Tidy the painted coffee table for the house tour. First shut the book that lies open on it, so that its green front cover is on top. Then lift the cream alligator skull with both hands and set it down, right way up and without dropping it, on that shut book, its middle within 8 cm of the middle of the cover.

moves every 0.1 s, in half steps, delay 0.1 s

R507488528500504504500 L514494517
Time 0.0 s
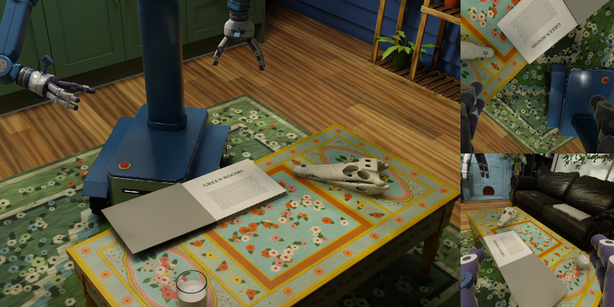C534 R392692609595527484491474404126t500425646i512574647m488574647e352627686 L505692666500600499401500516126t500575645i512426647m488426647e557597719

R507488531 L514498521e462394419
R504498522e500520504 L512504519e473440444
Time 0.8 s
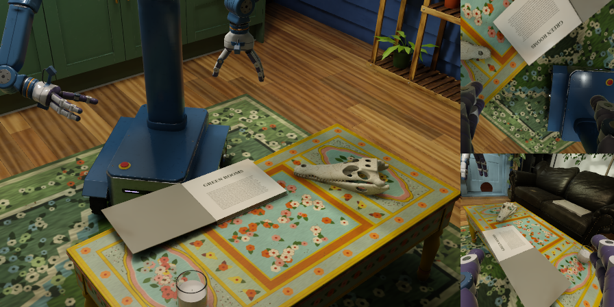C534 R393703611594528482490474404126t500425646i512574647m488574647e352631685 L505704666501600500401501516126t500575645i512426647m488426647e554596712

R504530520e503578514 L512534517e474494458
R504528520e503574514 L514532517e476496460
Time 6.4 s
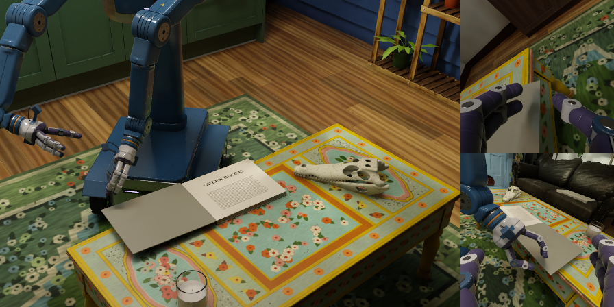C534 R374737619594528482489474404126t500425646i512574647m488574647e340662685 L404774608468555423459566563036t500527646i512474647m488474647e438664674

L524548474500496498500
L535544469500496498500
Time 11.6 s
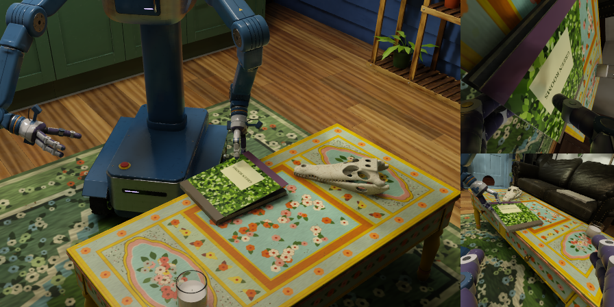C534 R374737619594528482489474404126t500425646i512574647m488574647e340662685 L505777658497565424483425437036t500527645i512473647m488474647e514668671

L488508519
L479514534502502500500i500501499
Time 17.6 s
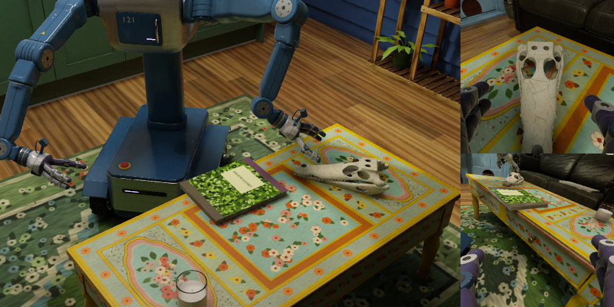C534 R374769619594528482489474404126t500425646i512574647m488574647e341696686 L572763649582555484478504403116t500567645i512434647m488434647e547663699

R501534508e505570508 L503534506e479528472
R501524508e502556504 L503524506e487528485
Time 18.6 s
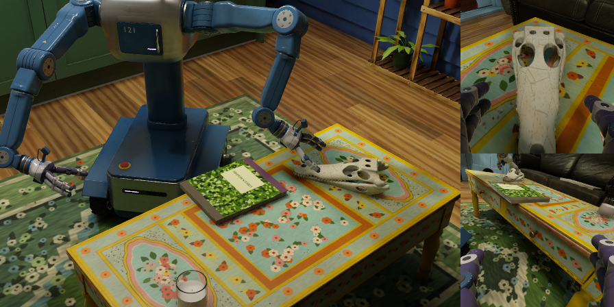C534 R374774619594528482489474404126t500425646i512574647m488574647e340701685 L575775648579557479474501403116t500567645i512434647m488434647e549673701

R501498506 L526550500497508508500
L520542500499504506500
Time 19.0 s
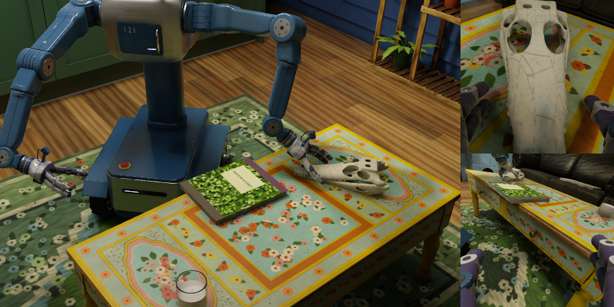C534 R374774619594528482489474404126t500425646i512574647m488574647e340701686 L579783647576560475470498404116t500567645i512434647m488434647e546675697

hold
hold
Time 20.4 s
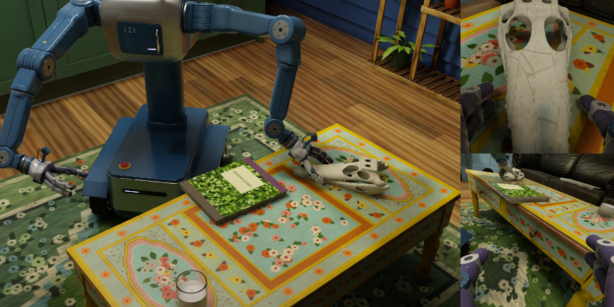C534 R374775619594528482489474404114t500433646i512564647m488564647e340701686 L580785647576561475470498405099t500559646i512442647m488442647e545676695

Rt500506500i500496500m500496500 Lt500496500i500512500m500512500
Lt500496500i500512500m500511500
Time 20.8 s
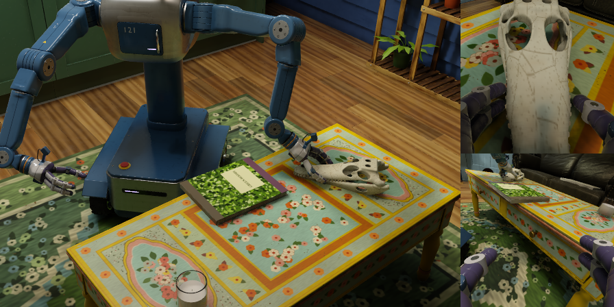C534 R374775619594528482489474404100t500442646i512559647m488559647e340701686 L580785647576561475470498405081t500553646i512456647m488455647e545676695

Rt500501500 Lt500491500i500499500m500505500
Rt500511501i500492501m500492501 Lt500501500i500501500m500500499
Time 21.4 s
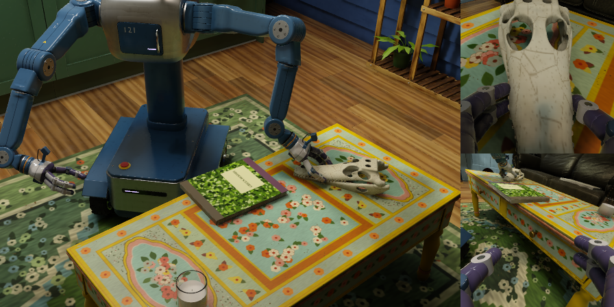C534 R374774619594528482489474404086t500449646i512552647m488552647e340701686 L580785647576561475470498405069t500548646i512461647m488462647e545676695

L503498494t500466493i500527494m500526494
L504500476500502500500
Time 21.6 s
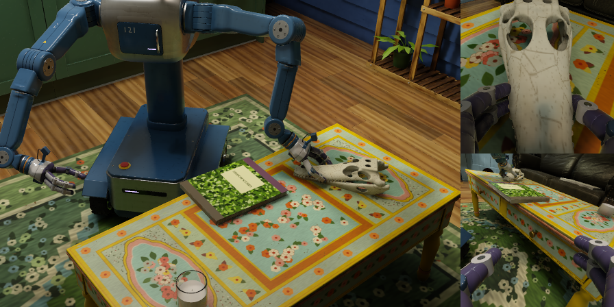C534 R374775619594528482489474404094t500444646i512555647m488555647e340701686 L580785647576561476470499404069t500547645i512461647m488462646e545676694

L505500451498506500500
L504500431500508500500
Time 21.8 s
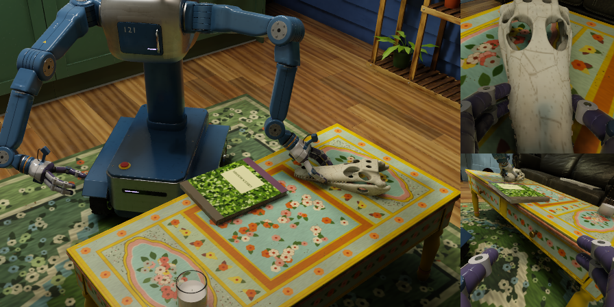C534 R374774619594528482489474404096t500443646i512556647m488556647e340701686 L580785644576561475470499405068t500547645i512461647m488462646e543675692

L502500417500510500500
L497500408498510500500
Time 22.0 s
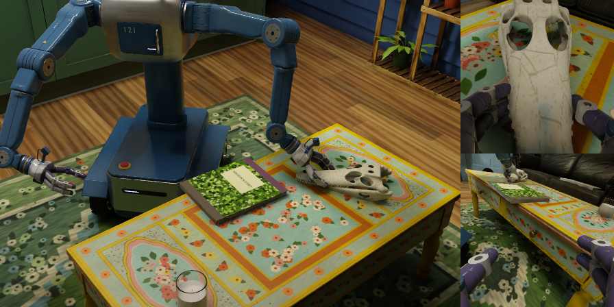C534 R374774619594528482489474404097t500443645i512556647m488556647e340701686 L581785635575561473467499406068t500547645i512461647m488462646e535675683

L489498405498512500500
L479498404500512500500
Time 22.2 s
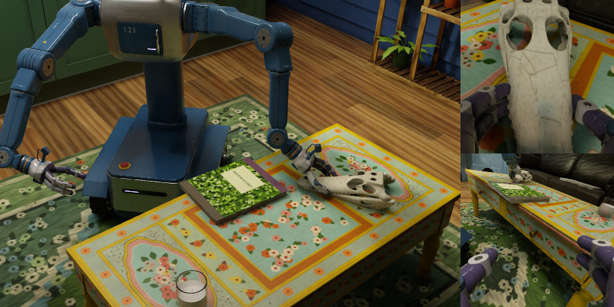C534 R374774619594528482489474404097t500443645i512556647m488556647e340701686 L580785627574560471465498406068t500547645i512461646m488462646e532676680

L466498411500514500500
L449498422498514500500
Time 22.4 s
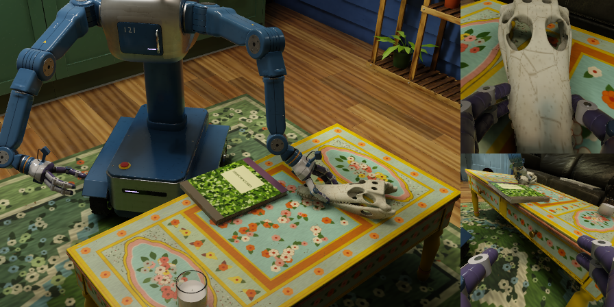C534 R374775619594528482489474404097t500443645i512556647m488556647e340701686 L577784614573561468461499408068t500547645i512461647m488462646e522679672

L433498430498514500500
L426498441500514500500
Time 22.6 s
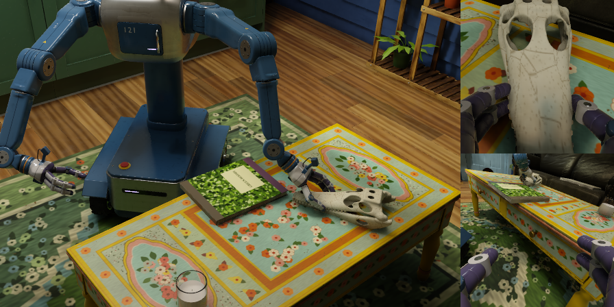C534 R374775619594528482489474404097t500443645i512556647m488556647e340701686 L573784607572561465457499410068t500547645i512461647m488462646e518680670

L421498445500516500500
L419498447500516500500
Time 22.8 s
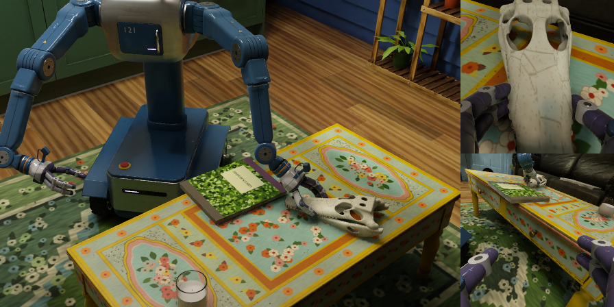C534 R374775619594528482489474404097t500443645i512556647m488556647e340701686 L563784599570561462452499412068t500547645i512461647m488462646e509682666

L419498449500516500500
L421498451498518500500
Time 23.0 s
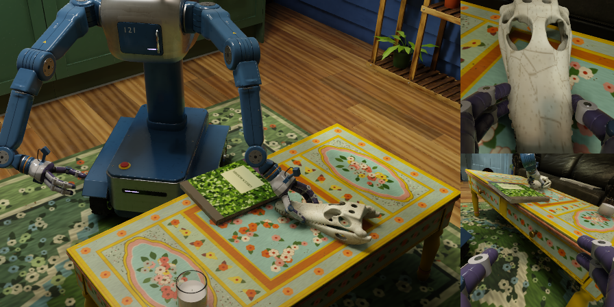C534 R374774619594528482489474404097t500443645i512556647m488556647e340701686 L556784594568561459449499414068t500547645i512461647m488462646e506682665

L421498449498520500500
L423496447500520500500
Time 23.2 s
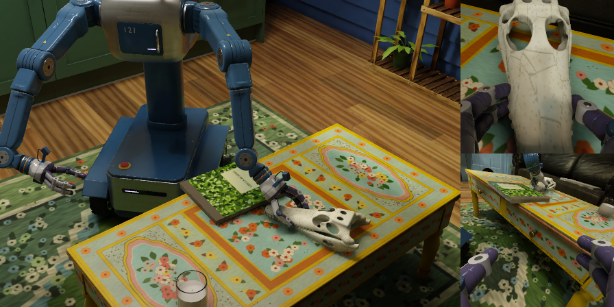C534 R374775619594528482489474404097t500443645i512556647m488556647e340701686 L545784586565560453442499418068t500547645i512461647m488462646e498684662

L423498447500520500500
L423498447500522500500
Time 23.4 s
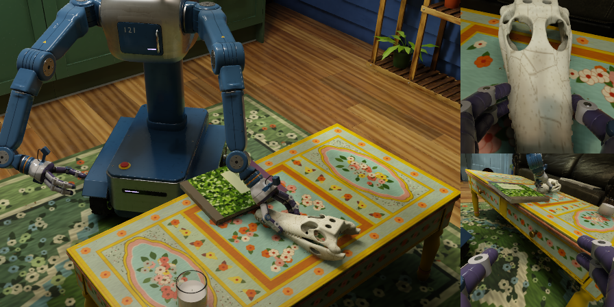C534 R374775619594528482489474404097t500443645i512556647m488556647e340701686 L539784581562561450438499421068t500547645i512461647m488462646e495685662

L425496447500524500500
L427496449500524500500
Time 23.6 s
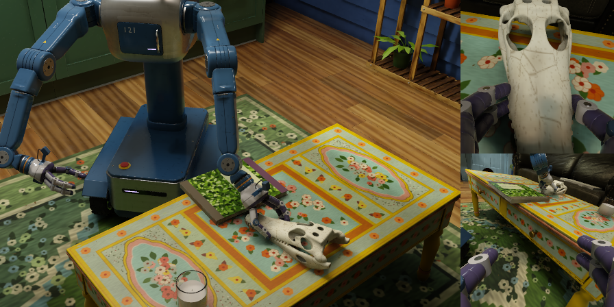C534 R374775619594528482489474404097t500443645i512556647m488556647e340701686 L528784573557561445431499428068t500547645i512461647m488462646e488689661

R510498501502504502500 L423496455500524500500
R525502492505512506500 L416496460500522500500
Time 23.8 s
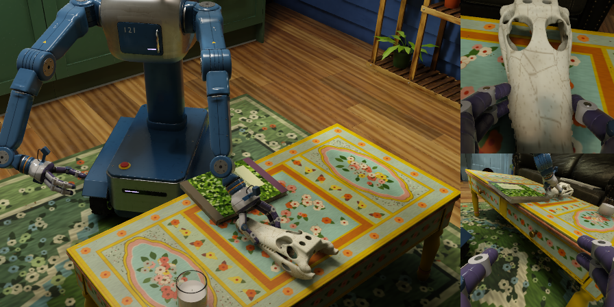C534 R374775619594528482489474404097t500443645i512556647m488556647e340701686 L522784568554561442427500432068t500547645i512461647m488462646e486690661

R537504485505516508500 L415496474498518500500
R541504482507516509500 L407496489498516500500
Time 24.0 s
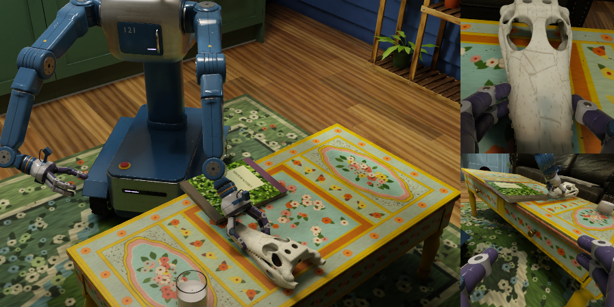C534 R376775618593530479486475404097t500443645i512556647m488556647e342698685 L513784562549561438422500438068t500547645i512461647m488462646e482694661

R539504484507518507500 L404496507
R539504486505518508500 L402496521500502500500
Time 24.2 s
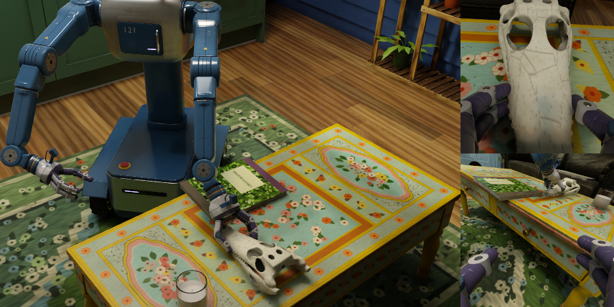C534 R380776615591534474481477404097t500443645i512557647m488557647e344695683 L503784559545561435418499443068t500547645i512461647m488462646e478696661

R539504488505518506500 L407498535500496500500
R539502488504518504500 L410496543498494500500
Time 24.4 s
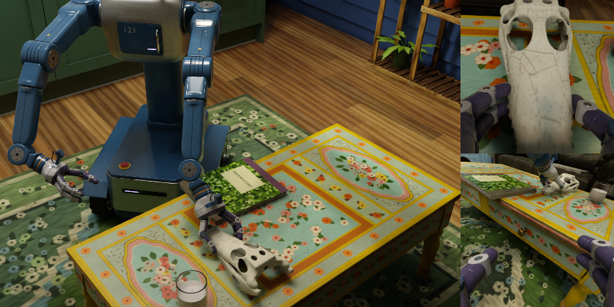C534 R385777612587537468474479406097t500443645i512557647m488557647e348690681 L489784560545561435418499443068t500547645i512461647m488462646e469695662

R539502490504518502500 L410496551498492500500
R537502490502516500500 L413496554500490500500
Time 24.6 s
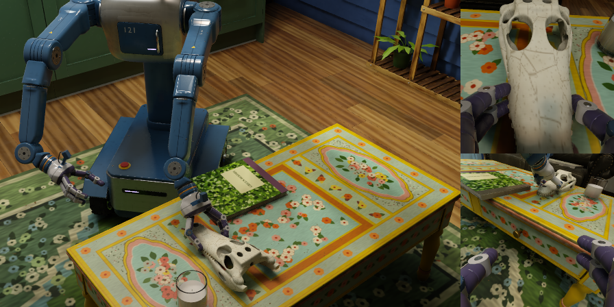C534 R389777611585538464469480407097t500443645i512557647m488557647e350689681 L482784563546561435419499441068t500547645i512461647m488462646e466694662

R537500492502516496500 L417498558500490500500
R540500494502518496500 L415498562500490500500
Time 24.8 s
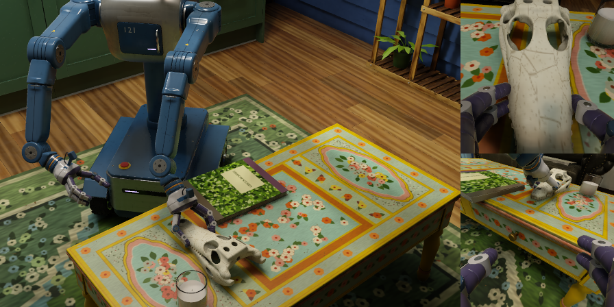C534 R392777609583539459464481409097t500443645i512557647m488557647e353687680 L473784568549561437421499438068t500547645i512461647m488462646e459692663

R538500496501518494500 L425498561500490500500
R538502496499518492500 L431498559500492502500
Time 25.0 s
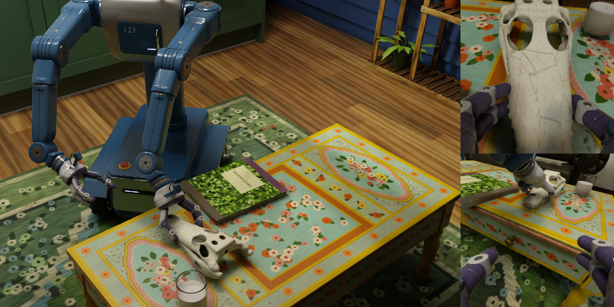C534 R396777608580538454457483411097t500443645i512557647m488557647e356686680 L463784574551560439423499436068t500547645i512461647m488462646e452690665

R538502496499518492500 L442498550500494502500
R538500498499518490500 L457498538498496500500
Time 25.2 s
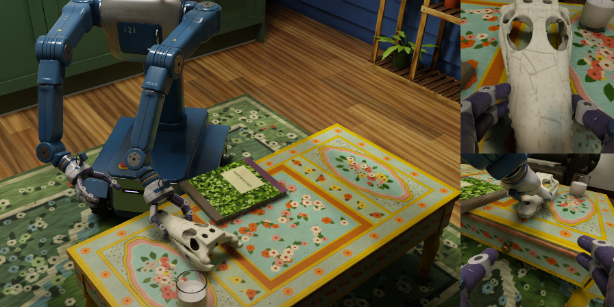C534 R401777607578535449451484414097t500443645i512557647m488557647e360686679 L456784580552561440426499433068t500547645i512461647m488462646e447689667

R530500499499514492500 L474500527498496500500
R514500503 L491498513
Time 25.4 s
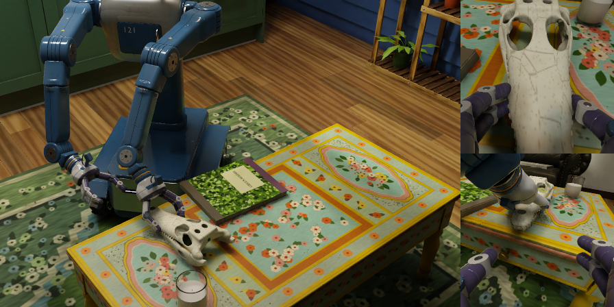C534 R404777606576533443445486418097t500443645i512557647m488557647e363686679 L450784584553560441427499432068t500547645i512461647m488462646e443688669

hold
hold
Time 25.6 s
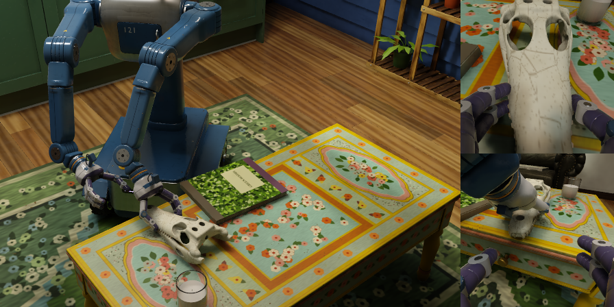C534 R406778606575532441442487419097t500443645i512557647m488557647e365687679 L449784585554560442427499431068t500547645i512461647m488462646e442688670

R500500504
hold
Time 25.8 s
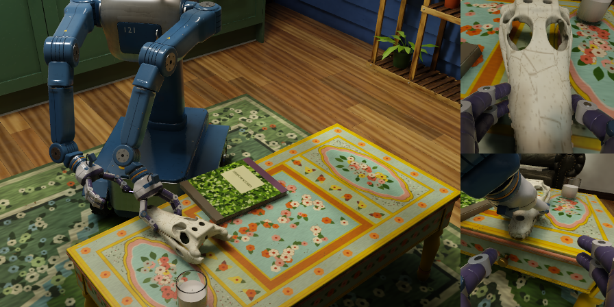C534 R406777606575532441442486419097t500443645i512557647m488557647e365687679 L449784585554560442427499431068t500547645i512461647m488462646e442688670

hold
L500498504
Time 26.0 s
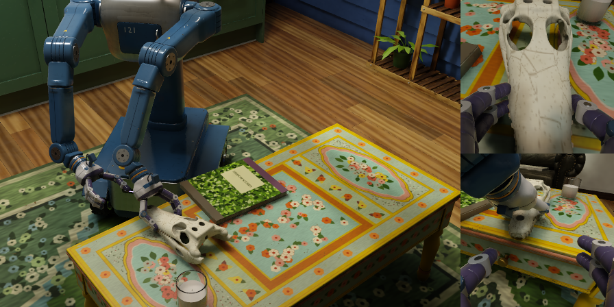C534 R406778606575532441442486419097t500443645i512557647m488557647e365687679 L449784585554560442427499431068t500547645i512461647m488462646e442688670

hold
L500498504
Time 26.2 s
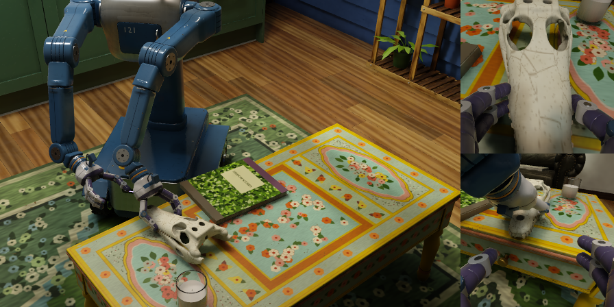C534 R406778606575532441442486419097t500443645i512557647m488557647e365687679 L449784585554560442427499431068t500547645i512461647m488462646e442689670

L500498504
hold
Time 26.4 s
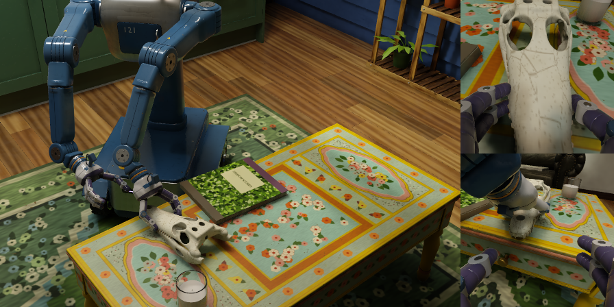C534 R406778606575532441442486419097t500443645i512557647m488557647e365687679 L449784584554560442427499431068t500547645i512461647m488462646e442689670

Lt500475496i500521496m500520496
Lt500491500i500507500m500507500
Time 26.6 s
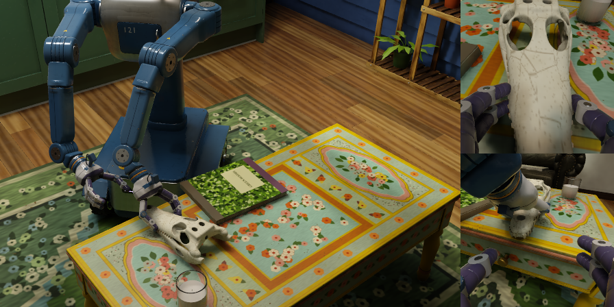C534 R406778606575532441442486419097t500443645i512557647m488557647e365687679 L449784584554560442428499431068t500547645i512461647m488462646e442689670

Lt500501500i500499500m500499500
Lt500503500i500497500m500497500
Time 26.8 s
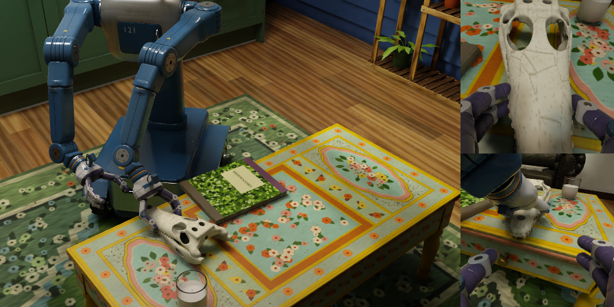C534 R406778606575532441442486419097t500443645i512557647m488557647e365687679 L449784584554560442428499431070t500548645i512461647m488461647e442689670

Lt500505500i500495500m500495500
Lt500516500i500480500m500479500
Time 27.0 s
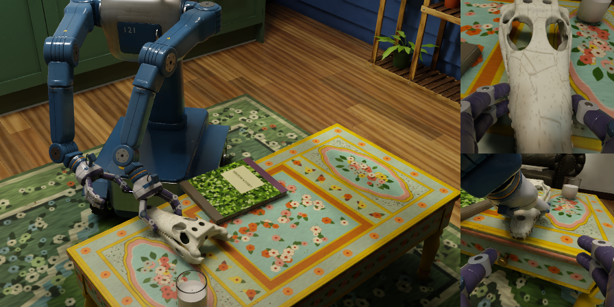C534 R406778606575532441442486419097t500443645i512557647m488557647e365687679 L449784584554560442427498431074t500549645i512459647m488459647e442689670

Lt500526499i500469499m500469499
Lt500520501i500475500m500474500
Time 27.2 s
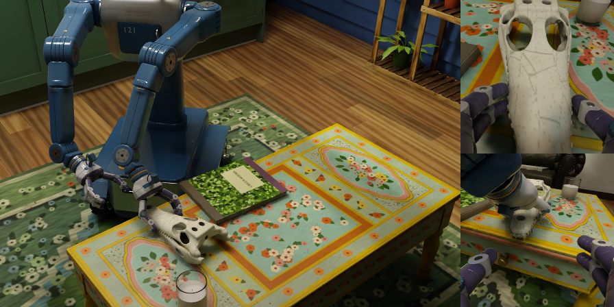C534 R406778606575532441442486419097t500443645i512557647m488557647e365687679 L449784584554560441427498431092t500558646i512449648m488449648e442689670

Lt500510501m500486500
Lt500505500i500494500m500493500
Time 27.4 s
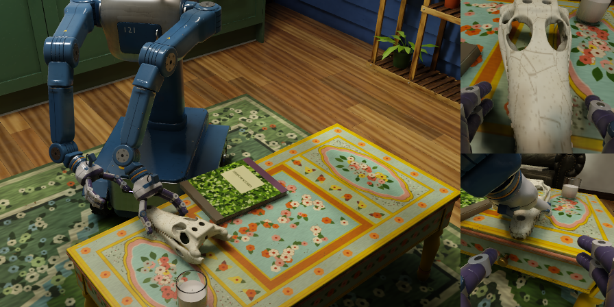C534 R406778606575532441442486419097t500443645i512557647m488557647e365687679 L449784584554560441427498431122t500572646i512432647m488433647e442689670

hold
Lt500501499
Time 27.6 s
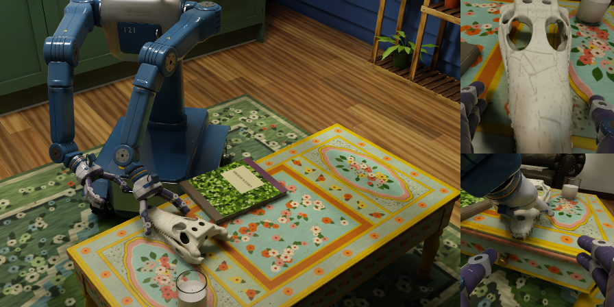C534 R406778606575532441442486419097t500443645i512557647m488557647e365687679 L449784584554560441427498431126t500574646i512428647m488428647e442689670

R504498504 L504498502
R524492498 L519494490500500502500
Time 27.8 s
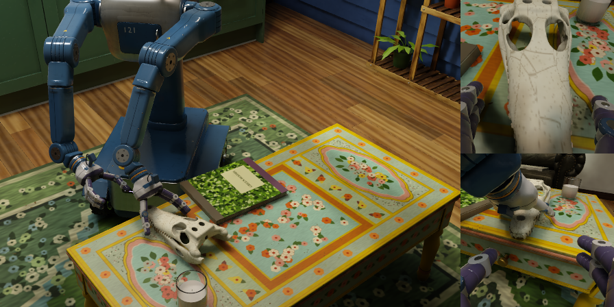C534 R406778606575532441442486419097t500443645i512557647m488557647e365687679 L449784584554560441427498431126t500576646i512426647m488426647e442689670

R543486492 L536488477503498506500
R551482489500502500500 L551486463503498510500
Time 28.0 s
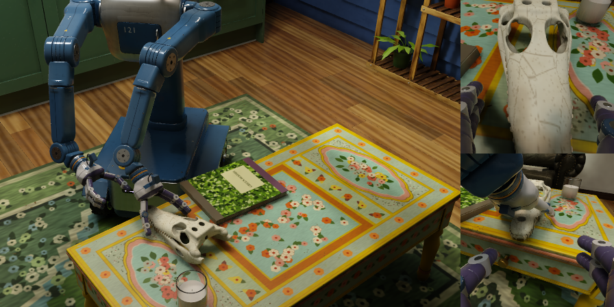C534 R408777605575531441443486419097t500443645i512557647m488557647e366686679 L450784583554561442427498431126t500575646i512426647m488426647e443689669

R553482489 L556488455503498510500
R551482489500502500500 L554494459503496510500
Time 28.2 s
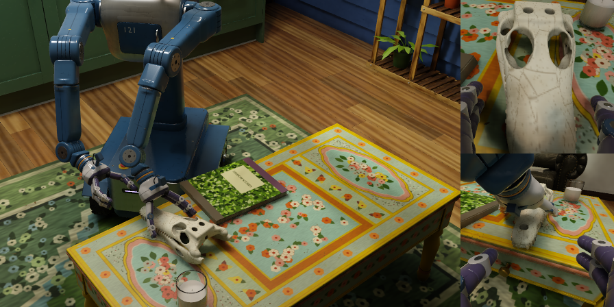C534 R413775604574532441442486420097t500443645i512557647m488557647e370685679 L455783578552563443428496430126t500575645i512426647m488426647e447688667

R553480491500502500500 L547500467501496508500
R552482493 L534502481501498506500
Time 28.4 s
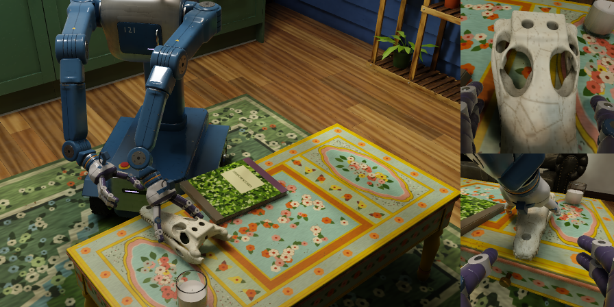C534 R420773602574532441441487420097t500443645i512557647m488557647e377683679 L462782572551567445430495429126t500575645i512426647m488426647e454692665

R550482493498502498500 L525502490500500504500
R530488497 L514498501
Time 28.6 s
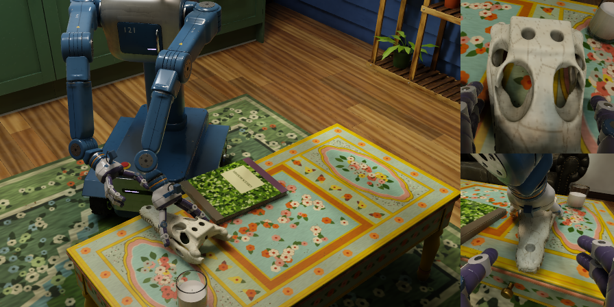C534 R426771600574532440441486420097t500443645i512557647m488557647e381683680 L465783569550568446430494428126t500575645i512426647m488426647e456694664

L507498509
hold
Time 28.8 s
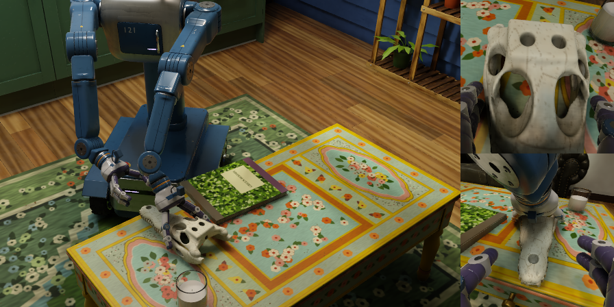C534 R428770600573531439440486421097t500443645i512557647m488557647e381683680 L466783568549568446430493429126t500575645i512426647m488426647e456694664

R500500504
hold
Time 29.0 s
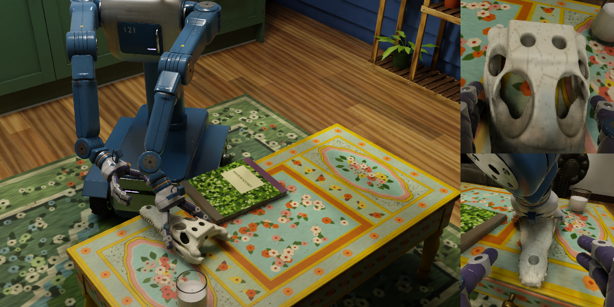C534 R428770600573531439440486421097t500443645i512557647m488557647e381683680 L466783568549568446430493429126t500575645i512426647m488426647e456694664

hold
hold
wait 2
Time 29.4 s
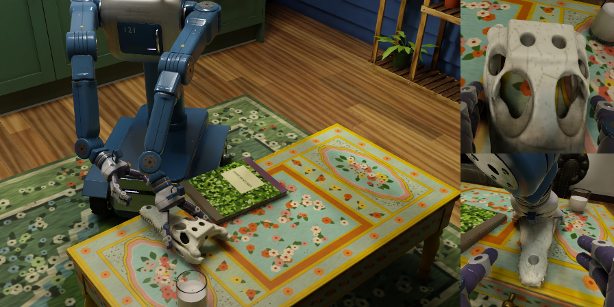C534 R428770600573531439440486421097t500443645i512557647m488557647e381683680 L466783568549568446430493429126t500575645i512426647m488426647e456694664

R514528499t500515500i500488500m500488500 Lt500488500i500512500m500512500
R525554492
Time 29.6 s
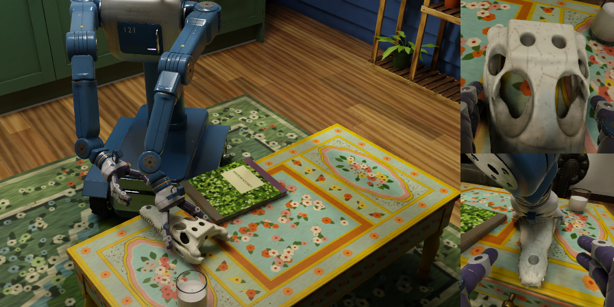C534 R429772599573531439440486421093t500445646i512555647m488555647e381685680 L466783568549568446430493429126t500573646i512429647m488428647e456694664

R525562492i500488500m500488500 L503498512t500489500i500510499m500510499
R519552492500502500500t500504500i500488500m500488500 Lt500494500i500498499m500505499
